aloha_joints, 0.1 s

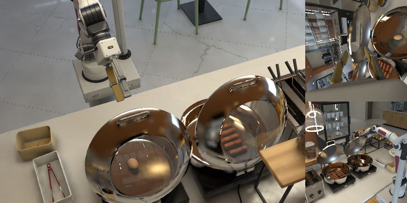R joints 4 6 77 10 45 69, 645 -12 530, 79 6 -61, -59 -21 -78, 62. Camera 1410 -172 1390, -62 21 -76, 35 94 -2
[0.072, 0.101, 1.348, 0.168, 0.787, 1.198, 0.43]

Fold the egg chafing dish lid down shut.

[0.038, 0.137, 1.194, 0.058, 0.820, 1.462, 0.43]
